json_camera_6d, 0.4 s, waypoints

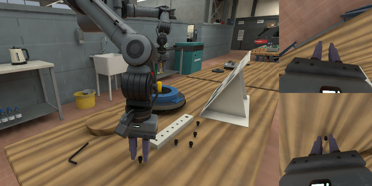R 1 177 469, 2 94 34, -97 -6 23, 25. L 157 -164 1180, 2 94 33, 99 -7 14, 25. Base. Camera 1218, -2 -94 -33
{"right": {"position": [0.001, 0.177, 0.469], "rotation": [-0.235, 0.335, -0.912, -0.972, -0.060, 0.228], "gripper": 0.025}, "left": {"position": [0.157, -0.164, 1.180], "rotation": [-0.159, -0.326, 0.932, 0.987, -0.069, 0.144], "gripper": 0.025}, "base": [0.000, 0.000, 0.000]}

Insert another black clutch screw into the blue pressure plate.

{"right": {"position": [0.002, 0.186, 0.472], "rotation": [-0.234, 0.333, -0.913, -0.972, -0.059, 0.228], "gripper": 0.025}, "left": {"position": [0.158, -0.164, 1.180], "rotation": [-0.159, -0.326, 0.932, 0.987, -0.069, 0.144], "gripper": 0.025}, "base": [0.000, 0.000, 0.000]}
